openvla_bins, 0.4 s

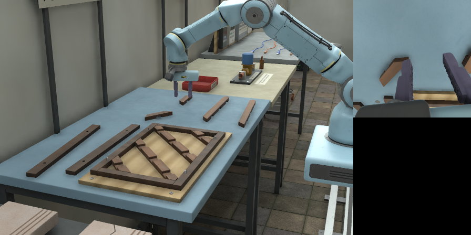R 4 -90 1682, 0 95 32, 99 3 -11, 40. Base. Camera 530, -1 -95 -32

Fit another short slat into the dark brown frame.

138 104 206 130 159 139 142 128 128 128
